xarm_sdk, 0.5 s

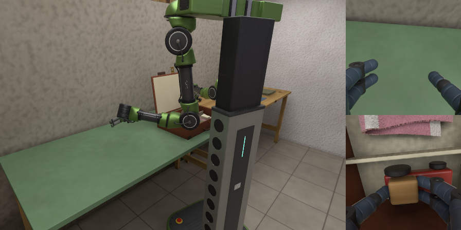R 621 -314 63, 0 0 -100, -25 97 0, 35, tips 0 -26 144, 12 26 146, -12 26 146. L 448 415 160, 78 20 -59, 24 -97 -2, 74, tips 0 46 146, 12 -45 147, -12 -45 147. Base. Camera -744 781 665, 79 -51 -35, -54 -84 2
right.set_servo_cartesian([620.8, -313.9, 63.0, 179.9, -0.1, -165.4])
right.set_gripper_position(235)
right.move_thumb(0.0, -25.8, 144.4)
right.move_index(11.5, 26.3, 146.1)
right.move_middle(-11.5, 26.2, 146.3)
left.set_servo_cartesian([448.1, 414.7, 159.7, -178.0, -53.9, 12.1])
left.set_gripper_position(496)
left.move_thumb(0.0, 45.7, 145.7)
left.move_index(11.5, -44.9, 146.8)
left.move_middle(-11.5, -44.9, 146.6)
base.move(0.0, 0.0, 0.0)

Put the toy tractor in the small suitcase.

right.set_servo_cartesian([620.9, -313.9, 59.7, 180.5, 0.2, -164.8])
right.set_gripper_position(135)
right.move_thumb(0.0, -14.6, 141.4)
right.move_index(11.5, 17.0, 143.6)
right.move_middle(-11.5, 14.4, 143.3)
left.set_gripper_position(497)
left.move_thumb(0.0, 45.8, 145.6)
left.move_index(11.5, -44.9, 146.3)
left.move_middle(-11.5, -44.7, 147.1)
base.move(0.0, -0.1, 0.0)
